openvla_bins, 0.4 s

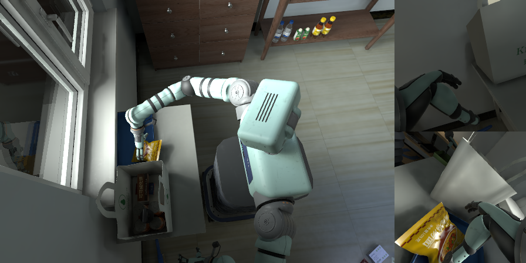R -269 79 1230, 8 34 94, -13 93 -33, 81, tips 13 -28 93, 18 106 93, 3 106 94. L -38 551 1083, -33 -2 94, 91 -25 32, 72, tips 13 3 105, 18 -82 106, 3 -81 105. Base. Camera 1277, 0 -37 -93

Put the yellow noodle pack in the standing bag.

128 137 148 128 128 128 253 128 128 128 128 128 128 128 128 128 128 128 128 128 128 128 229 128 128 128 128 128 128 128 128 128 128 128 128
